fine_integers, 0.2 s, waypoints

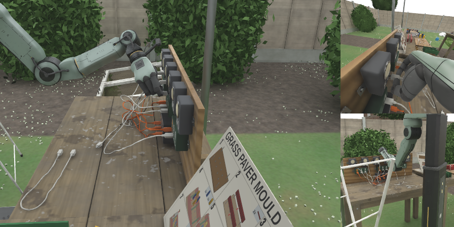R 598 -472 216, 36 -37 -86, -62 -78 8, 2, tips 23 40 129, 24 69 131, 8 54 76, -14 52 67. Base. Camera -85 -1376 613, 58 72 -38, 79 -62 3
59808,-47177,21629,26602,-9018,6935,243,2339,3987,12882,2428,6870,13104,814,5408,7556,-1352,5152,6745,0,0,0

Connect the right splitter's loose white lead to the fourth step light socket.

60189,-47431,21618,26596,-9023,6963,56,2539,5487,12182,2728,5470,12304,814,5404,7477,-1354,5148,6754,23,0,0
